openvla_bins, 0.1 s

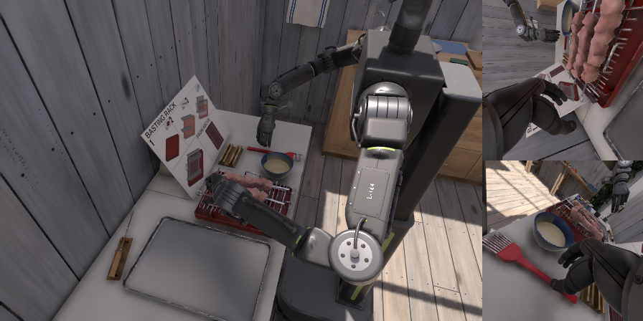R 115 -78 1258, 4 75 67, -27 65 -71, 30, tips 13 18 104, 18 61 105, 4 61 105, -11 61 102, -23 63 92. L -98 103 911, -68 38 63, -30 64 -70, 38, tips 13 -14 105, 20 -65 105, 6 -65 105, -8 -34 55, -18 -33 50. Base. Camera 858, 1 -73 -68

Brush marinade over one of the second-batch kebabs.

128 130 130 128 128 128 96 128 128 128 128 128 128 128 128 128 128 128 128 128 128 128 128 128 128 128 128 128 120 128 128 128 128 128 128 128 128 128 128 128 128 128 128 128 128 128 128
